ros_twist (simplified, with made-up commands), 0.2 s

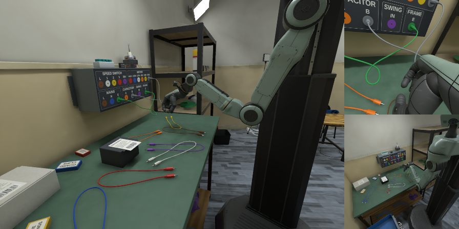R 229 -576 917, 37 -13 -92, -27 -96 3, 8, tips 22 37 129, 24 75 131, 8 53 89, -13 49 80. Base. Camera 868 90 1173, -69 -67 -28, -69 73 -3

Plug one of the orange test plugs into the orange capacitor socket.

twist: {linear: {x: 0.041, y: -0.002, z: -0.217}, angular: {x: 0.09, y: 0.06, z: 0.76}}
gripper: {position: 0.008}
thumb: {thumb_x: 0.000, thumb_y: 0.000, thumb_z: 0.000}
index: {index_x: 0.000, index_y: 0.000, index_z: 0.000}
middle: {middle_x: 0.000, middle_y: 0.000, middle_z: 0.000}
ring: {ring_x: 0.000, ring_y: 0.000, ring_z: 0.000}
cmd_vel: {linear: {x: 0.000, y: 0.000}, angular: {z: 0.00}}
